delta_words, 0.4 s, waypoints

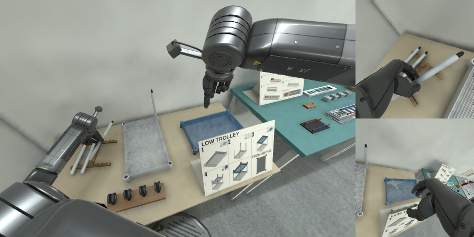R 101 257 346, 0 100 0, 33 0 95, 44, tips 15 17 124, 24 77 125, 6 76 125, -10 40 66, -21 39 60. L -444 607 421, 25 97 8, 96 -23 -18, 12, tips 15 -34 124, 23 -61 125, 6 -61 125, -10 -41 57, -22 -41 52. Base. Head 19 45. Camera 725, 0 71 70, 100 0 0

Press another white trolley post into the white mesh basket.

R away 1 tipaway 0 open 1t500500500i500499500m500500500r500500500l500500500 L right 50 up 40 away 39 tipaway 12 cw 17 tipright 16 close 12t501485495i499508497m500507497r499497498l500500499 B499500500
